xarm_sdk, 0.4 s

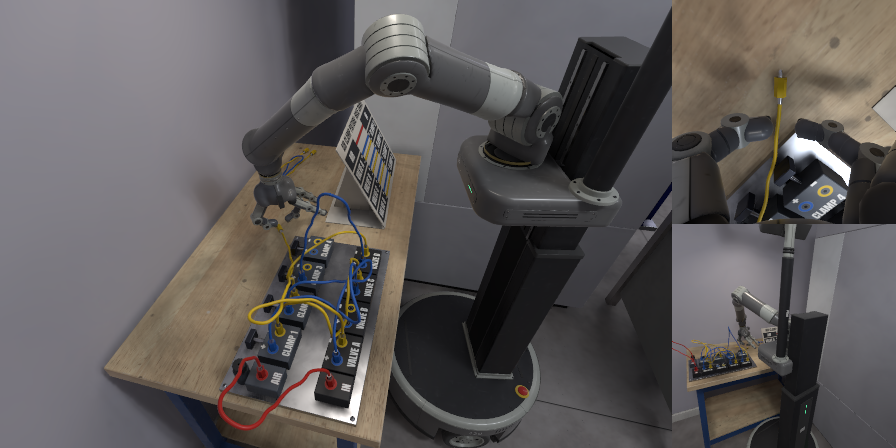R 655 -10 55, -1 -14 -99, -88 -47 7, 22, tips 0 -23 157, 30 124 157, 0 22 160, -30 125 157. Base. Camera 430 793 747, 6 -76 -65, -100 -6 -2
arm.set_servo_cartesian([654.5, -10.4, 54.7, 175.8, -6.7, -61.7])
arm.set_gripper_position(121)
arm.move_thumb(0.0, -23.3, 157.5)
arm.move_index(30.3, 124.5, 156.6)
arm.move_middle(0.0, 21.6, 159.6)
arm.move_ring(-30.3, 124.8, 156.9)
base.move(0.0, 0.0, 0.0)

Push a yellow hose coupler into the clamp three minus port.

arm.set_servo_cartesian([654.6, -9.7, 31.3, 176.2, -7.0, -61.7])
arm.set_gripper_position(74)
arm.move_thumb(0.0, -18.3, 157.5)
arm.move_index(30.3, 124.2, 157.0)
arm.move_middle(0.0, 17.6, 159.6)
arm.move_ring(-30.3, 124.7, 156.4)
base.move(0.1, 0.0, 0.0)
